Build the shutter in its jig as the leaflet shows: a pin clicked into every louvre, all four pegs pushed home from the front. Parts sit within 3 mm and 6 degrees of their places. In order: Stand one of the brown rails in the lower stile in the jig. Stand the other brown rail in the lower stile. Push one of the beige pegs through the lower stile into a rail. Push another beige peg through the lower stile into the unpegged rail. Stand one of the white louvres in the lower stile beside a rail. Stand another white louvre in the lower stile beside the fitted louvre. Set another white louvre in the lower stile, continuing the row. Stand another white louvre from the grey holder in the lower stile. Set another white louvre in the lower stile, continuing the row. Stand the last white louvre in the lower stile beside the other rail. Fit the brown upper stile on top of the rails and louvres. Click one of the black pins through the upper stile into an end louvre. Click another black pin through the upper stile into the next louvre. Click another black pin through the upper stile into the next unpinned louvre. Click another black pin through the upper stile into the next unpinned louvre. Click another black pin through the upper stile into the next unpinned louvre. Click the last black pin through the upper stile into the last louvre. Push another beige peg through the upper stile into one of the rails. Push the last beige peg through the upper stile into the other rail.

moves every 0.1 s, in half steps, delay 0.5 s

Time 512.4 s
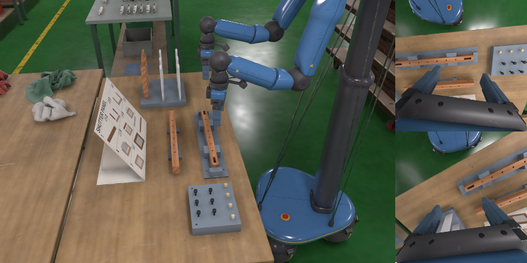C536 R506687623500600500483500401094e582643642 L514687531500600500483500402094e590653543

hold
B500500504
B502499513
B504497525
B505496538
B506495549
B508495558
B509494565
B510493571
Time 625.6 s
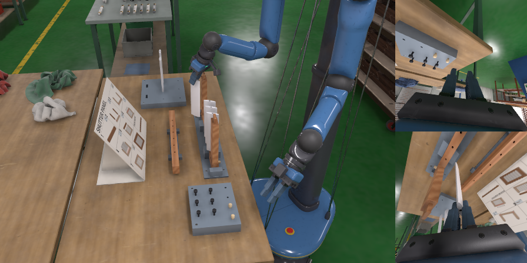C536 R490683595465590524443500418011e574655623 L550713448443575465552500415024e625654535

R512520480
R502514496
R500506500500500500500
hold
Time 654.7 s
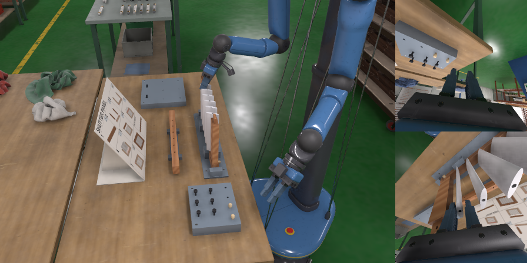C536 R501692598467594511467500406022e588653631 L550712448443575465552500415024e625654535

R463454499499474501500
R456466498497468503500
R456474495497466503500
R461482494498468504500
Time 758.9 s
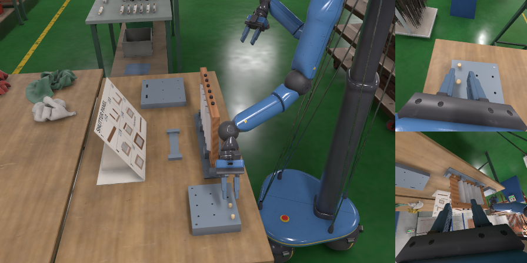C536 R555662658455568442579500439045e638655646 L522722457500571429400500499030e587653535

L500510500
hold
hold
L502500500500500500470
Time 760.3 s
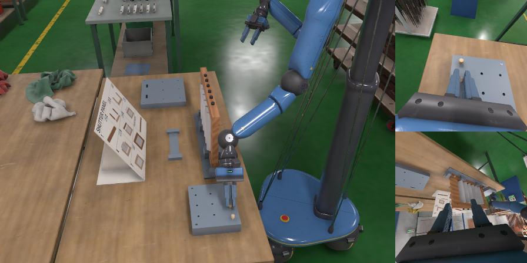C536 R555662658455568442579500439045e638655646 L522731457501570429400500498012e583651533

L500472500
L500450500
L500434504502498502500
L493434516505494510500
L484438529509488518500
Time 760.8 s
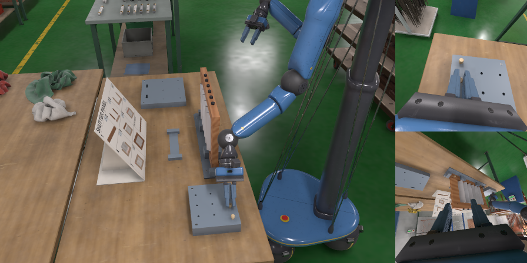C536 R555662658455568442579500439045e638655646 L522731457501570429400500498011e583651533

L482444539513484525500
L482448541513482527500
L486450541513482527500
L490450540511484525500
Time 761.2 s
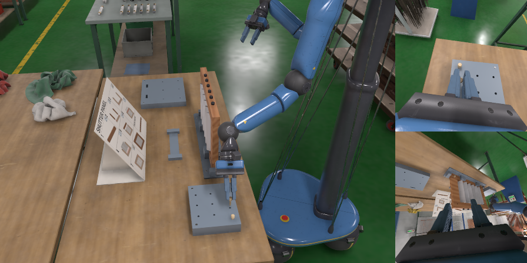C536 R555662658455568442579500439045e638655646 L522721458501571429400499498011e588653535

L494454538509486520500
L496458534509488518500
L498454538511486521500
L500446544511484523500
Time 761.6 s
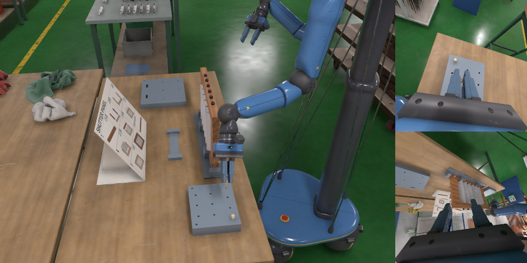C536 R555662658455568442579500439045e638655646 L518708466495576435402482486011e592654539

L502450542509486520500
L504458538507488518500
L508454540509486520500
L510448545511486525500
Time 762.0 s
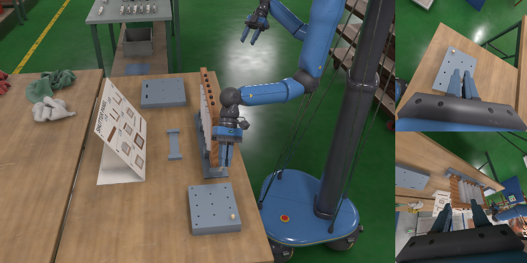C536 R555662658455568442579500439045e638655646 L517698474489580441409468474011e597654541

L510454543509486522500
L510460539507488520500
L510460541509488520500
L512460545511486523500
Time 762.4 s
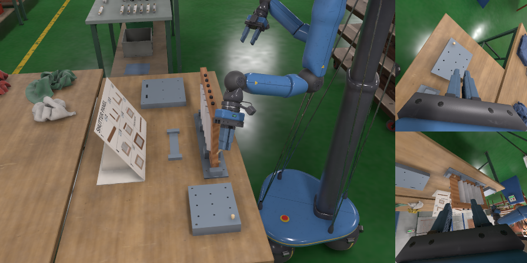C536 R555662658455568442579500439045e638655646 L517687483482581445419456462011e601655543

L514464543509486522500
L514468539509488520500
L514474537509490520500
L516478537509488520500
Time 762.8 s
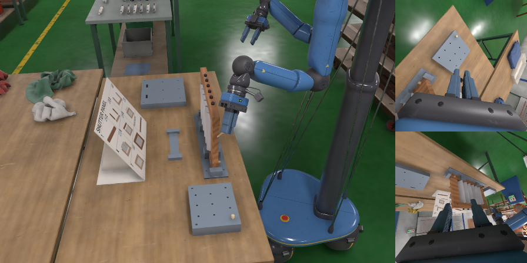C536 R555662658455568442579500439045e638655646 L519676493473581448432446451011e608654546

L514482537509488522500
L514486535511488523500
L514492533511490521500
L512500531509490520500
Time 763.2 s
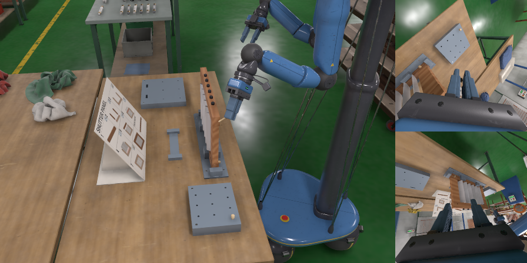C536 R555662658455568442579500439045e638655646 L522668502465580451447440441011e614654547

L513508529511490523500
L513514529511490525500
L511520525511490523500
L507528520511490519500
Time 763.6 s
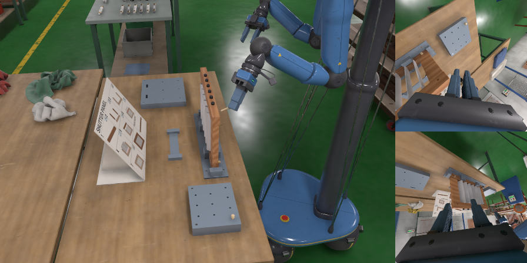C536 R555662658455568442579500439045e638655646 L526664511456576453463437432011e624652547

L505542518513490523500
L505558518515488527500
L503566516517488527500
L499564514515490523500
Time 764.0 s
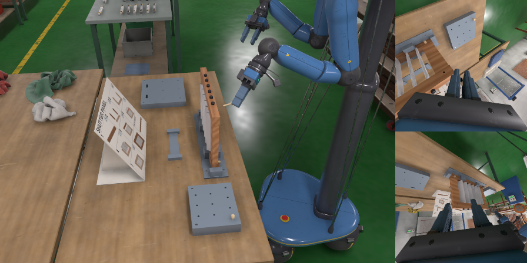C536 R555662658455568442579500439045e638655646 L528665517447572454480437425011e635649545

L490542507509494515500
L482518501506498506500
L486506499502500502500
hold
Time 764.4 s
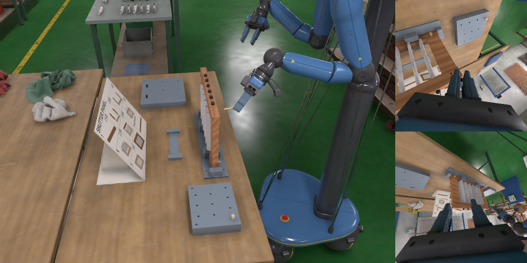C536 R555662658455568442579500439045e638655646 L530675522439566456498443418011e645645541

hold
L500498500
hold
hold
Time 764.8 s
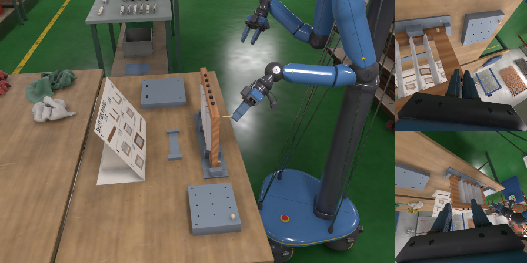C536 R555662658455568442579500439045e638655646 L528684523433562458508450414011e646644540

hold
hold
L496500500
L494502498
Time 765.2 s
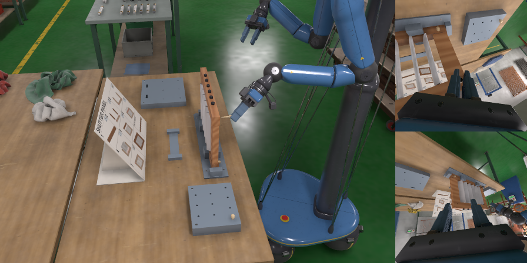C536 R555662658455568442579500439045e638655646 L527684523433561458508450414011e646644540

L492502498
L490502499
L488502499
L488500497
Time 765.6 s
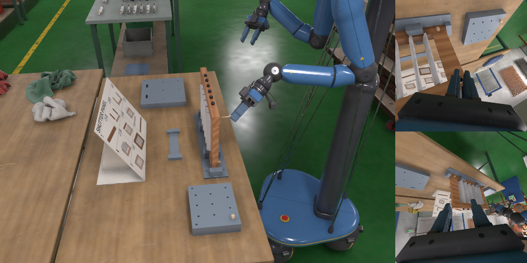C536 R555662658455568442579500439045e638655646 L527684523433561458508450414011e646644540

L490500497
L490500499
L488498499
L488498497
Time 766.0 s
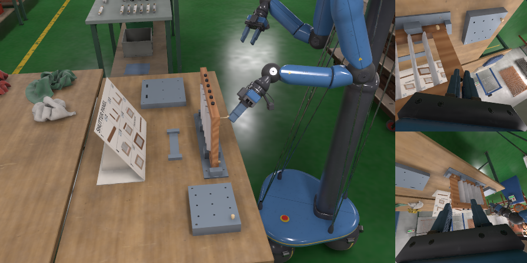C536 R555662658455568442579500439045e638655646 L525685523433561458508450414011e644645541

L490500497
L490500499
L488500499
L488500499
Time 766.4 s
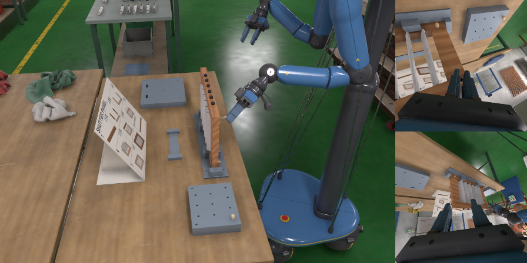C536 R555662658455568442579500439045e638655646 L522685523433561458508450414011e642646542

L490500499500500498500
L490498499
L490498499500500496500
L490498499
